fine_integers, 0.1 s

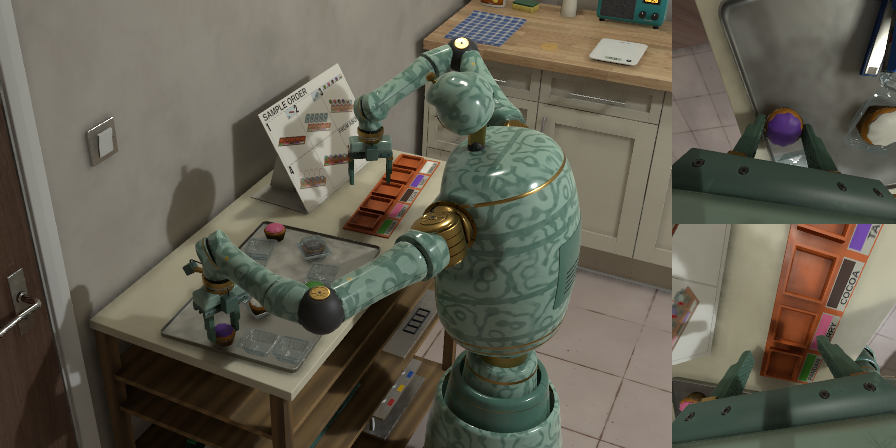R 466 -210 95, 0 0 -100, -86 -52 0, 88. L 509 456 35, 1 -1 -100, -39 -92 0, 51. Base. Camera -431 1733 1275, 39 -76 -53, -89 -45 -1
46584,-20994,9491,-27344,15428,42,8763,50902,45636,3516,30722,-6199,260,5053,0,0,0

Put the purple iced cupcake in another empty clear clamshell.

46577,-20988,9507,-27343,15428,43,8763,50196,45565,5893,30643,-6530,273,5011,-2,4,0
